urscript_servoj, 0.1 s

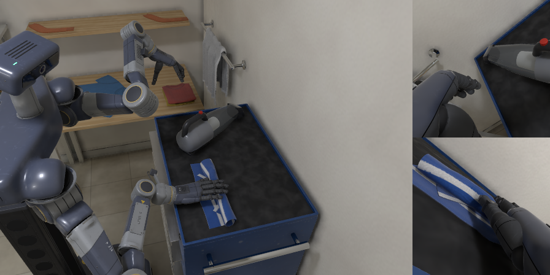R joints 51 57 -108 120 -12 -76 80, 496 -114 926, 49 0 -87, 87 0 49, 33, tips 57 102 77, 27 146 94, 4 153 102, -18 145 97, -40 125 82. L joints -25 108 60 98 -76 -106 -70, 462 333 1179, 0 0 -100, -100 1 0, 96, tips 15 12 123, 21 -106 124, 4 -106 125, -13 -107 122, -28 -104 102. Torso joints 565. Base. Camera 324 -809 1826, 20 74 -64, 97 -25 0
servoj([0.8976, 0.9904, -1.8921, 2.0974, -0.2101, -1.3234, 1.4044]) # right
rq_move(169) # right
set_thumb([0.057, 0.102, 0.077]) # right
set_index([0.027, 0.146, 0.094]) # right
set_middle([0.004, 0.153, 0.102]) # right
set_ring([-0.018, 0.145, 0.097]) # right
set_little([-0.040, 0.125, 0.082]) # right
servoj([-0.4318, 1.8829, 1.0546, 1.7170, -1.3202, -1.8580, -1.2253]) # left
rq_move(0) # left
set_thumb([0.015, 0.012, 0.123]) # left
set_index([0.021, -0.106, 0.124]) # left
set_middle([0.004, -0.106, 0.125]) # left
set_ring([-0.013, -0.107, 0.122]) # left
set_little([-0.028, -0.104, 0.102]) # left
set_torso([0.565])
set_base([0.000, 0.000, 0.0000])

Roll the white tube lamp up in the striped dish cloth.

servoj([0.8788, 1.0089, -1.8372, 2.1130, -0.1442, -1.3500, 1.3676]) # right
rq_move(177) # right
set_thumb([0.056, 0.104, 0.075]) # right
set_index([0.027, 0.143, 0.097]) # right
set_middle([0.004, 0.153, 0.101]) # right
set_little([-0.041, 0.122, 0.087]) # right
set_base([0.000, 0.000, -0.0001])
